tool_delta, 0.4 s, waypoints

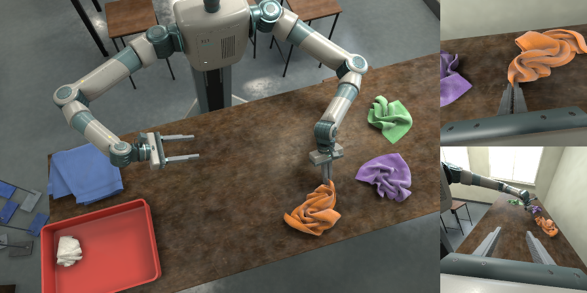R -140 974 428, 89 38 25, 27 0 -96, 70. L 421 1212 362, 20 82 -54, -94 0 -34, 4. Base. Camera 1238, -4 91 40, 100 4 0

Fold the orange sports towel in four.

R500500500 L514505462501500498496 B500500500
